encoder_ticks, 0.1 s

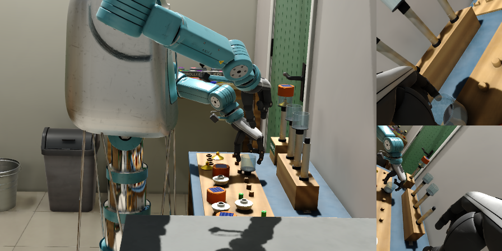R joints 38 98 -59 130 120 -21 -49, 346 -288 1063, 16 21 -97, 59 77 26, 21, tips 15 22 124, 15 72 126, 6 43 74. L joints 12 31 -47 106 7 -56 34, 389 127 820, 0 0 -100, -94 35 0, 34, tips 15 -12 124, 15 -79 125, 6 -44 74. Torso joints 412. Base. Camera 134 -1652 1404, 3 97 -26, 100 -2 3
2476,3168,1382,3523,3414,1808,1492,21,15,22,124,15,72,126,6,43,74,2185,2397,1512,3251,2130,1409,2436,34,15,-12,124,15,-79,125,6,-44,74,412,0,0,2048

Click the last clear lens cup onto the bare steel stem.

2476,3168,1382,3523,3414,1808,1492,20,16,21,124,16,72,126,6,43,75,2184,2396,1512,3247,2128,1412,2436,28,15,-17,124,15,-73,125,6,-44,74,412,0,0,2048
